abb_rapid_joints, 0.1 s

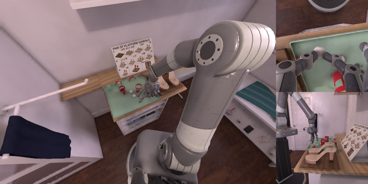R joints 3 21 23 125 -25 43 -93, 465 133 65, 0 0 -100, -38 93 0, 8, tips 0 -20 175, 30 94 176, 0 11 177, -30 95 176. Torso joints 814. Camera 11 168 757, 56 9 -82, 15 -99 0
MoveAbsJ [2.7,20.6,23.4,125.0,-24.6,42.7,-93.1], vmax, fine, tool0;
g_MoveTo 8.3;
Set_thumb [0.0,-20.5,175.3];
Set_index [30.3,94.4,175.8];
Set_middle [0.0,11.2,177.1];
Set_ring [-30.3,95.5,176.2];
Set_torso [813.7];

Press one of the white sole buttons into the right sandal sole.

MoveAbsJ [5.2,20.8,23.3,121.5,-24.8,46.5,-97.7], vmax, fine, tool0;
g_MoveTo 0.0;
Set_thumb [0.0,-12.5,172.4];
Set_index [30.3,94.5,175.7];
Set_middle [0.0,0.8,172.2];
Set_ring [-30.3,94.9,176.5];
